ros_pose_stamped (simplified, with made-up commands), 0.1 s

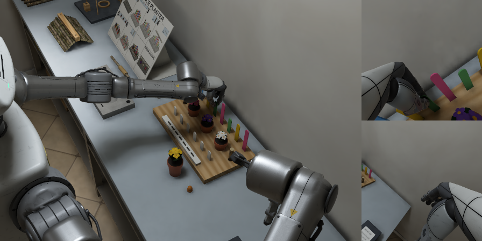R 496 -459 514, 0 0 -100, 100 0 0, 104, tips 9 -10 133, 25 112 135, 7 113 135, -11 113 131. L 876 163 95, 10 -1 -99, -98 14 -10, 0, tips 17 -42 135, 18 -59 136, 6 -47 81, -11 -43 72. Base. Camera -15 -723 1327, 43 53 -73, 79 -61 2
right_pose: {position: {x: 0.4963, y: -0.4594, z: 0.5145}, orientation: {x: -0.707, y: -0.707, z: 0.000, w: 0.001}}
right_gripper: {position: 0.1037}
right_thumb: {thumb_x: 0.0088, thumb_y: -0.0100, thumb_z: 0.1331}
right_index: {index_x: 0.0249, index_y: 0.1122, index_z: 0.1349}
right_middle: {middle_x: 0.0065, middle_y: 0.1127, middle_z: 0.1353}
right_ring: {ring_x: -0.0114, ring_y: 0.1131, ring_z: 0.1313}
left_pose: {position: {x: 0.8761, y: 0.1632, z: 0.0946}, orientation: {x: -0.654, y: 0.755, z: -0.038, w: 0.034}}
left_gripper: {position: 0.0000}
left_thumb: {thumb_x: 0.0170, thumb_y: -0.0417, thumb_z: 0.1345}
left_index: {index_x: 0.0178, index_y: -0.0591, index_z: 0.1360}
left_middle: {middle_x: 0.0065, middle_y: -0.0470, middle_z: 0.0807}
left_ring: {ring_x: -0.0109, ring_y: -0.0434, ring_z: 0.0718}
base: {forward: 0.0000, left: 0.0000, turn_left: 0.000}

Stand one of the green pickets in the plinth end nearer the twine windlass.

right_pose: {position: {x: 0.4963, y: -0.4593, z: 0.5145}, orientation: {x: -0.707, y: -0.707, z: 0.000, w: 0.001}}
left_pose: {position: {x: 0.8764, y: 0.1632, z: 0.0992}, orientation: {x: -0.654, y: 0.755, z: -0.038, w: 0.034}}
left_gripper: {position: 0.0004}
left_thumb: {thumb_x: 0.0170, thumb_y: -0.0487, thumb_z: 0.1325}
left_index: {index_x: 0.0188, index_y: -0.0511, index_z: 0.1330}
left_middle: {middle_x: 0.0064, middle_y: -0.0469, middle_z: 0.0803}
left_ring: {ring_x: -0.0110, ring_y: -0.0427, ring_z: 0.0715}
